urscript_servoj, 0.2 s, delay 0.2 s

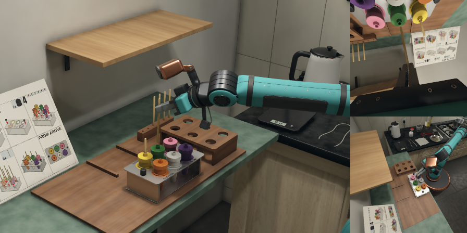R joints -45 -19 110 -29 34 34, 513 367 1148, 78 40 -49, -45 89 0, 5. Camera -778 1282 1885, 72 -54 -43, -58 -81 4
servoj([-0.7847, -0.3399, 1.9146, -0.5060, 0.5872, 0.5887])
rq_move(245)

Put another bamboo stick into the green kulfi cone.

servoj([-0.7884, -0.3433, 1.9364, -0.5325, 0.5737, 0.6106])
rq_move(254)
